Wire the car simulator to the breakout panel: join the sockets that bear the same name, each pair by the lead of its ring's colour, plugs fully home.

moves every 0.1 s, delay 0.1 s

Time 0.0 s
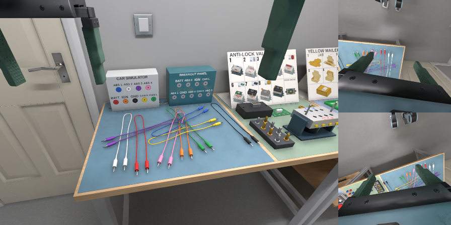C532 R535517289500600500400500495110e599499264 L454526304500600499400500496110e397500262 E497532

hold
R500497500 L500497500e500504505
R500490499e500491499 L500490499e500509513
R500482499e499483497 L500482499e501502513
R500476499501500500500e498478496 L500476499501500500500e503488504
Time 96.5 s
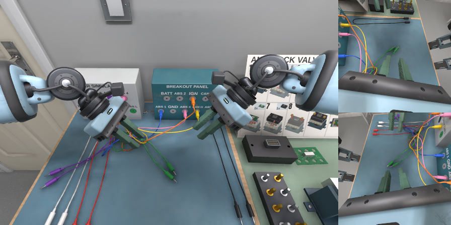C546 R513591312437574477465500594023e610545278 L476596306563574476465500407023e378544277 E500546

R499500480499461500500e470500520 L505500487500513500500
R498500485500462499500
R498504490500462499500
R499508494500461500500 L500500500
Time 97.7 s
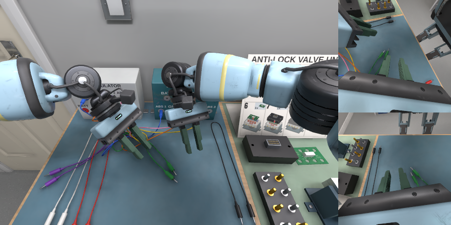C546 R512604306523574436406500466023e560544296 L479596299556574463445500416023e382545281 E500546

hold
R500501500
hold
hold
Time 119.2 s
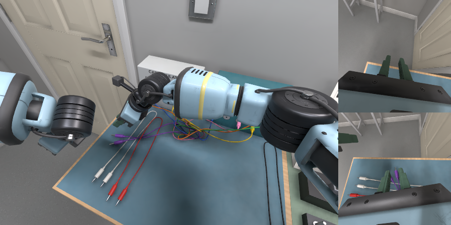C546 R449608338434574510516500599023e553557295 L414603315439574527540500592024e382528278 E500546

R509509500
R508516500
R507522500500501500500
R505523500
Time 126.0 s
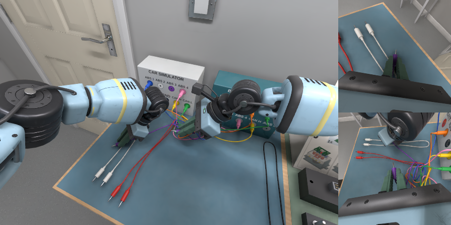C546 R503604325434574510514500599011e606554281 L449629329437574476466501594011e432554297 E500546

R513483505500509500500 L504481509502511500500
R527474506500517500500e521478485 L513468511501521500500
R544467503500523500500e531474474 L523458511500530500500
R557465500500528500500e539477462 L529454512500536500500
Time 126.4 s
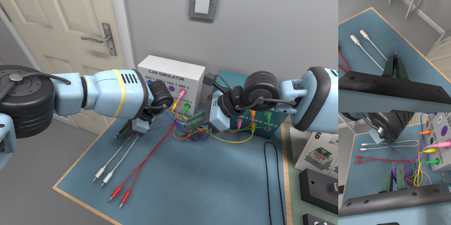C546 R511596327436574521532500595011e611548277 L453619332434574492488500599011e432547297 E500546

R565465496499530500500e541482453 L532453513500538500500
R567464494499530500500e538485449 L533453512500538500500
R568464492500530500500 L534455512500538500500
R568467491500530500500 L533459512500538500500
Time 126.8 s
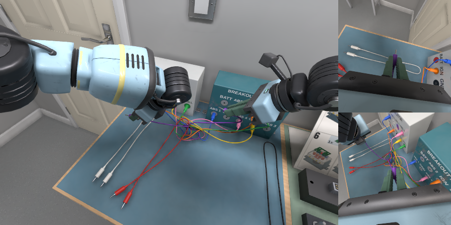C546 R539580325452574546569500572011e628540257 L467599338440575529543500590011e433531296 E500546

R566472490499530500500 L533469512500538500500
R562480490499530499500 L531484511500537500500
R552489495500531499500 L527500514500537500500e488494498
R540496500500531500500 L522512518500538500500e483499499
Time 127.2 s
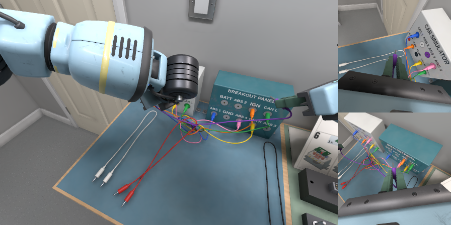C546 R569569321480574564596500529011e638540235 L482589344469575559588500547011e429520293 E500546

R526502507499530500500 L517518522500539500500
R515509511499530499500 L513520524500539500500
R507521511500530499500e488495535 L511520525500538499500
R504534508500529500500e484499536 L509518524500536499500
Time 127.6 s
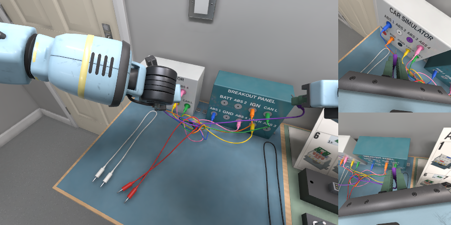C546 R577572324507575566599500490011e637539239 L488596352501575566600501498011e422523294 E500546

R502544504500523500500e486507531 L508513521500529500500
R501552501500516500500e488515524 L508508519500520500500
R501555500500508500500e492519515 L506505516500510500500
R500554500e496519508 L505501513
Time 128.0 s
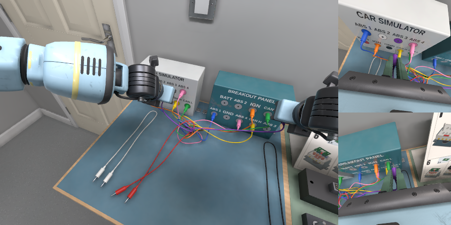C546 R578592325527575561592500460011e631542253 L492601361526575561592500461011e415528294 E500546

R500551501e497519505 L503500508
R501545502e496517505 L502499505500500500500
R502533503e497511504
R502521504
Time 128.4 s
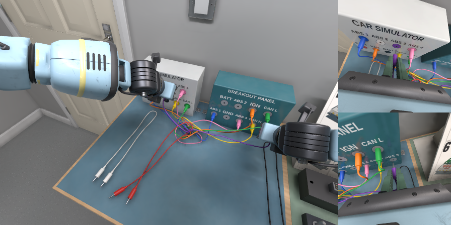C546 R578613326527575561592499460011e629550256 L494600364527575561591500459011e417529294 E500546

R501509504
R501503503
hold
hold
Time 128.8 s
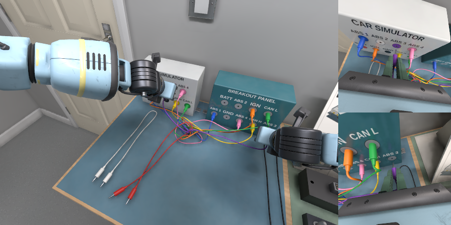C546 R579617327527575561592500460011e628552257 L494600364527575561591500460011e418529294 E500546

hold
R501500503 L501501502
R503500505 L501502504
R503500506 L502502505
R503500506 L502501505
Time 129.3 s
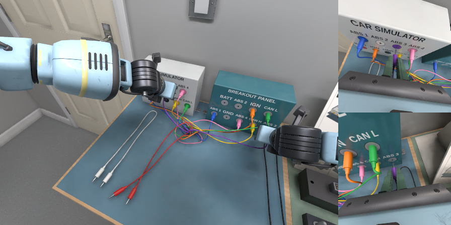C546 R580617329527575561592500460011e628552257 L494601365527575561592500460011e418530294 E500546

R503500508 L503500507
R504500508 L503500508
R503500505 L503500506
R501501503501500500500 L503500506501500499500
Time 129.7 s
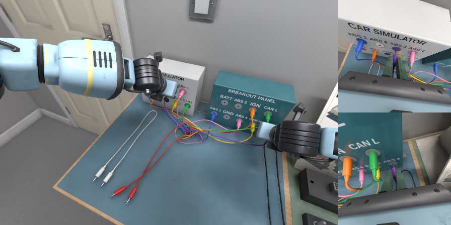C546 R581617332527575561592500460011e628552258 L495601367526576560591500460011e420531296 E500546

hold
hold
L501500503
L500500501
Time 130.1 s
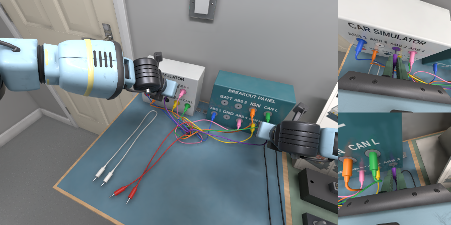C546 R581617332527574561592500460011e628552258 L495601367526576560592500460011e420531295 E500546

L500500499e498497499
L499500497e499495499
L499500497e499496499
L499500498e499500500
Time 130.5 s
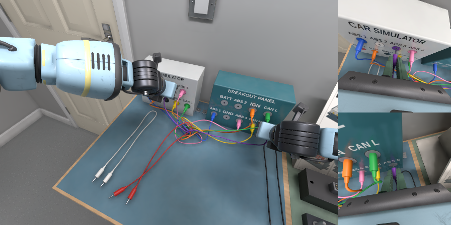C546 R581617332527574561592500460011e628552257 L494601366527575561592500460011e419530295 E500546

hold
hold
hold
hold
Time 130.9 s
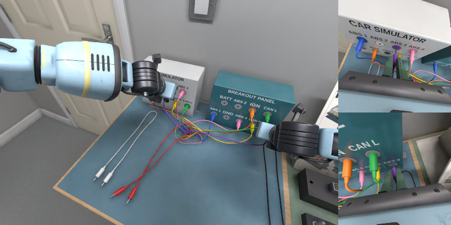C546 R581617332527574561592500460011e628552258 L494602366527575561592500460011e419530295 E500546

L500501501
hold
L501502501
L501502502
L502502505
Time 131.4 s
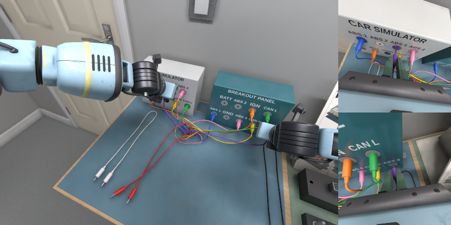C546 R581617332527574562592500460011e628552258 L494602366527575561592500460011e419531295 E500546

L503501507
L503499506
hold
hold
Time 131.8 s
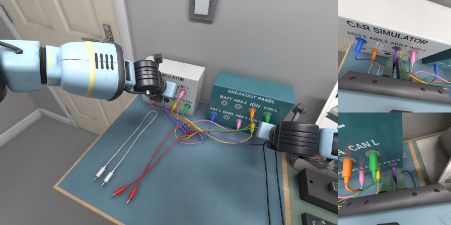C546 R581617333527574562592500460011e628552258 L495603367526576560592500460011e421531296 E500546

L502500503
L501500501
L500500498
L499500497
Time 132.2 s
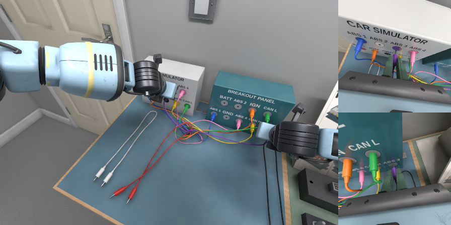C546 R581617332527574562592500460011e628552258 L495603367527575561592500460011e420531295 E500546

L498500497
hold
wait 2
L500501501
hold
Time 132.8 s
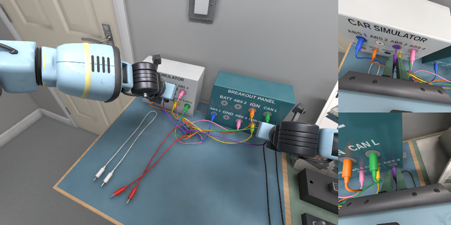C546 R581617332527574562592500460011e628552258 L494603366527575561591500460011e419531295 E500546

L500502501
L501502502
L502501505
L503500507
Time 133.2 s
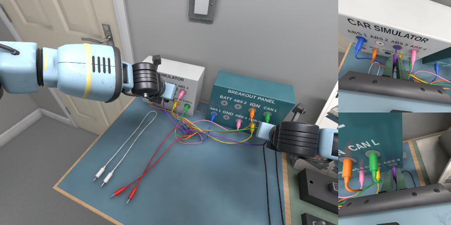C546 R581617332527574562592500460011e628552258 L494603366527575561592500460011e419532295 E500546

L503500506
hold
hold
L501500503
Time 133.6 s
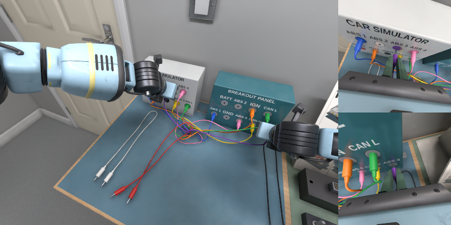C546 R581617333527574562592500460011e628552258 L495603367527576560592500460011e421532296 E500546

L500500501
L499500499
L499500497
L499500497
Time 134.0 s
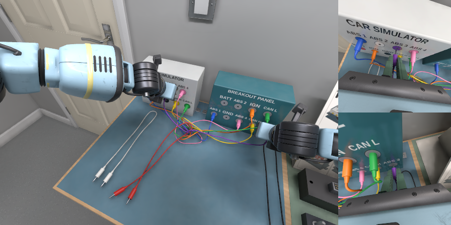C546 R581617332527574562592500460011e628552258 L494603367527575561591500460011e419532295 E500546

hold
hold
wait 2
L500501501
L500502501
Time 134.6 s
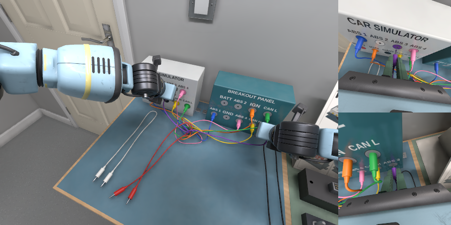C546 R581617332527574562592500460011e628552258 L494603366527575561592500460011e419532295 E500546

L501502502
L502501505
L503500507e507499501
L503500506
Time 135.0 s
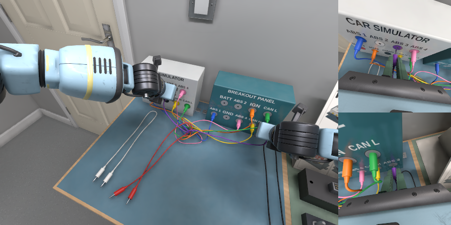C546 R581617332527574562592500460011e628552258 L494604367527575561592500460011e420533295 E500546

hold
hold
L501500503
L500500501
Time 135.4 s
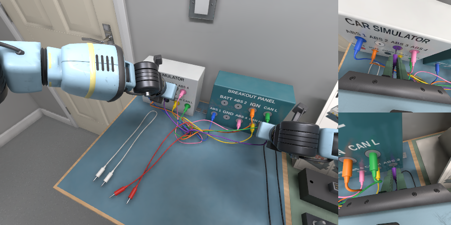C546 R581617333527574562592500460011e628552258 L495604367526576560592500460011e421532296 E500546

L500500499
L499500497
L499500496
hold
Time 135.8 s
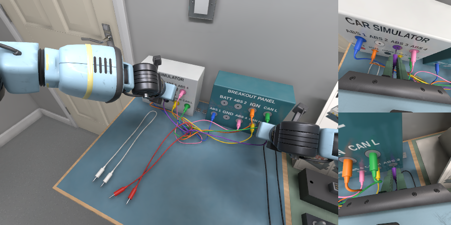C546 R581617332527574561592500460011e628552257 L494604366527575561592500460011e419532295 E500546

hold
hold
L500499501
L501497501
L501495500
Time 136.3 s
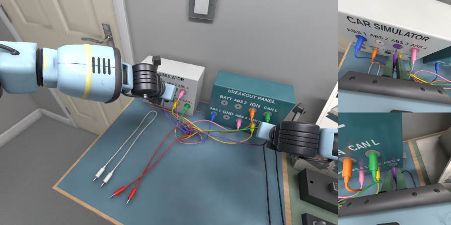C546 R581617332527574561592500460011e628552257 L494603366527575561592500460011e419531295 E500546

L501495500
L501495500
L501496500
hold
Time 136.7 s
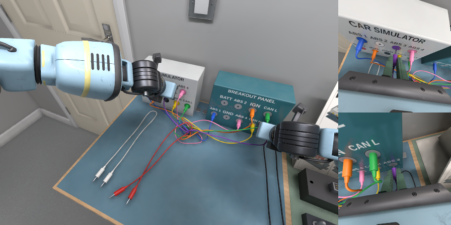C546 R581617332527574561592500460011e628552257 L495601366527575561592500460011e419530295 E500546

hold
L500500501
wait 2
L501500502
L501500505
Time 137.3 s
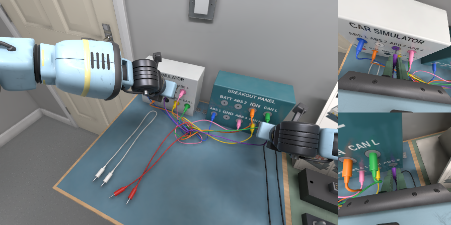C546 R581617332527574561592500460011e628552257 L495601366527575561592500460011e419530295 E500546

L502500506
L502501506
hold
hold
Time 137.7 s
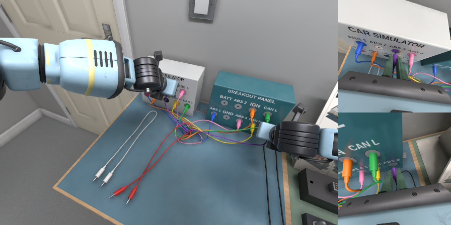C546 R581617332527574561592500460011e628552258 L495601368527575561591500460011e420531295 E500546

hold
R502500504 L502501504
R504500508 L503501508
R505500511 L505501512
R506500513 L506500514
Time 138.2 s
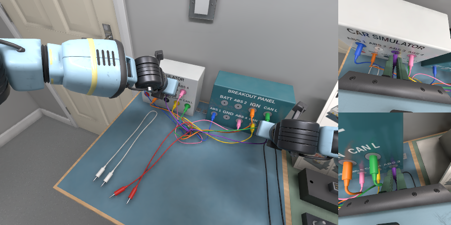C546 R582617334527574561592500460011e628552258 L496601370527575560591500460011e422531296 E500546

R506501514 L507500516
R506501514 L507499516
R506500514
R506500513
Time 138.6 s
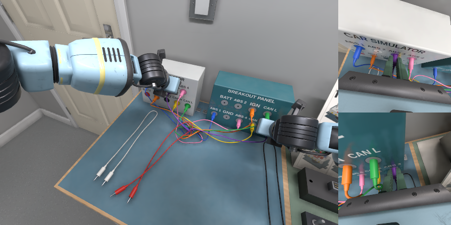C546 R583617336526575560592500460011e628552260 L497601373526576559592500460011e425533298 E500546

R505501510 L504499509e503496500
R503501506 L502499506
R502500503 L501499502
R501500500 L500499499
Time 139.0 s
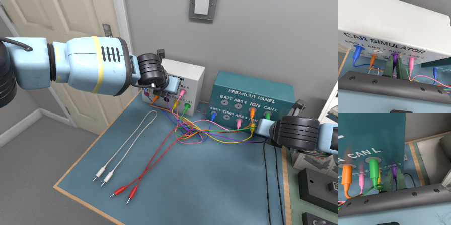C546 R582617335526575561592500460011e628552258 L497601371526576560592500460011e425531296 E500546

R501500500501501500500 L500499499
R501500500
hold
hold
R501500500500500500512 L500498499500500500512
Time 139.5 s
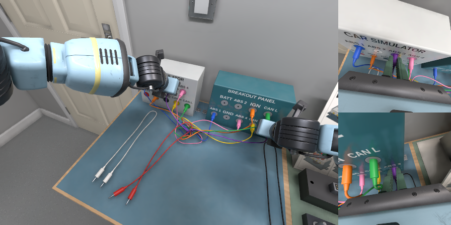C546 R582617334526575561592500460011e628552257 L496601371527575561592500460011e423531295 E500546

hold
hold
hold
R498498497 L498499497
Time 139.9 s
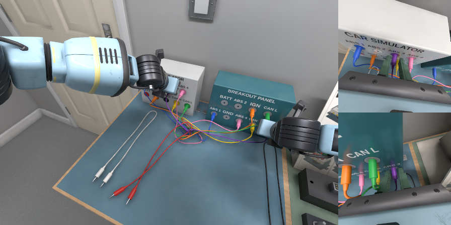C546 R582617335526575561592500460023e628552257 L496600371527575561592500460023e423531296 E500546

R495494491 L496494492
R493485484 L493488485
R490475478e503490495 L491483478
R490467478500498500500e505486492 L492484477500503500500
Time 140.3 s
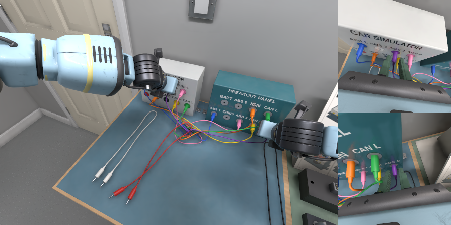C546 R580612329526575561592500460023e629550255 L494597366527575561592500460023e417526294 E500546

R491462481500494500500e510485485 L496487481500509500500
R493464486500487500500e513487477 L501492485500516501500
R495468493500481500500 L506496488500522501500e489493495
R496475496500477500500 L508500489499526500500e491499497
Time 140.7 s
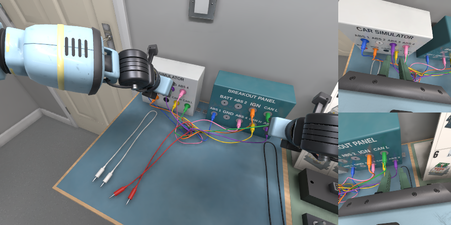C546 R576597322518574564596500473023e634544246 L493592358536575555583500445023e411522291 E500546

R496483496500475500500 L511500488500527499500e489508499
R495490494500474500500 L513500485501527500500e486520502
R494493490500473500500 L514498482501527500500e485535503
R493498482500470500500 L516503474500530501500e489541504
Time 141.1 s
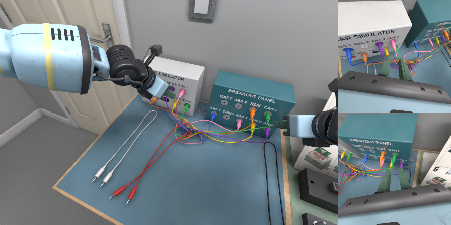C546 R575590320497575567600500505023e638544236 L497591353553574540560500420023e407526291 E500546

R491499476500466500500 L519501469500534500500
R488501471500465500500 L520500464500535500500
R487500468500466500500 L519499462501534500500
R484500464500466500500 L518501460501534500500
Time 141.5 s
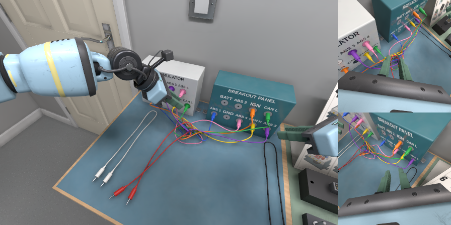C546 R571590311466575558586500550023e641545220 L505592340566575510516500401023e405541293 E500546

R482500461500465500500 L517502457500535500500
R481501460500464500500 L517504455500535500500
R480501459500463500500 L518507453500536500500
R479501459500462500500 L517513453500537500500
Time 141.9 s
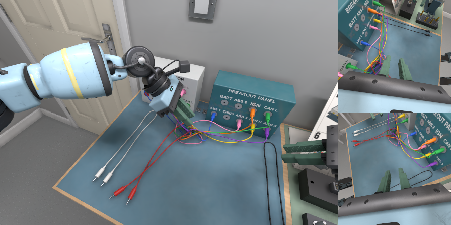C546 R563590292440574531545500589023e641546212 L513593319561575473459500409023e415549295 E500546

R479501460499462500500 L517520455500537500500e538512505
R480501462499462500500 L514527457500536500500
R483500465500463499500 L511533460500536501500
R487500474500463499500 L507535465500535500500
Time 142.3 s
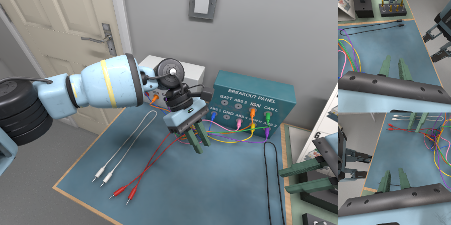C546 R555589278433574499498500600023e641546218 L519600302541574447421500438023e427554297 E500546

R492501486499463500500e493492547 L504535471500532500500
R497501496499463500500 L502531481500523500500
R501500502500463499500 L501524490500513500500
R502500505500463500500 L499517496500506500500
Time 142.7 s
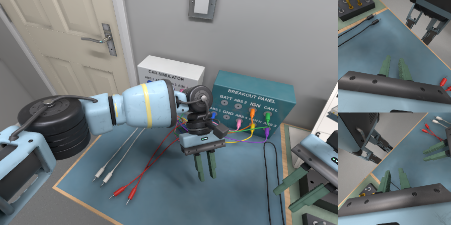C546 R551590270443574464446500584023e638543236 L521615289514574434402500479023e444562294 E500546

R502500508500464500500e476493550 L500511499
R504500510500466500500 L500505501
R505500512500468499500
R505500511500474499500 L500500500
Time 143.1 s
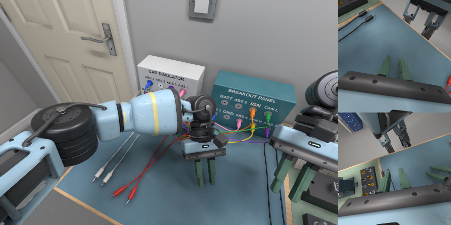C546 R552589273470574440410500544023e628540257 L521620288510574433401500485023e446564293 E500546

R503500508500483500500
R502500504500491500500
hold
hold
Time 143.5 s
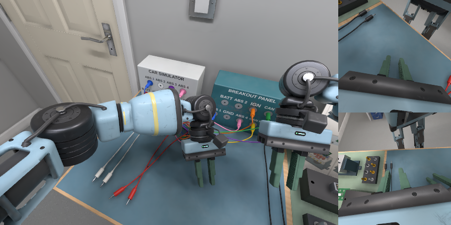C546 R553589277488574434402500518023e622540266 L521620288511574434401500485023e446564293 E500546

hold
B500500495
B500500483
B500500468
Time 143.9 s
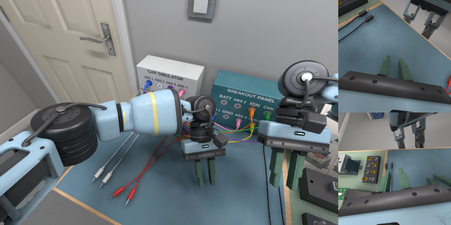C546 R553589277488574434402500517023e621540267 L521620288511574434401500485023e446564293 E500546

R501500500 B500499455
B500499444
B500499435
B500499429
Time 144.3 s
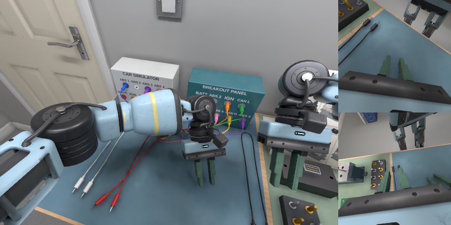C546 R554589277488574434402500518023e622540266 L521620288511574433401500485023e446564293 E500546

B500499427
B500499428
B499499433
B499499441
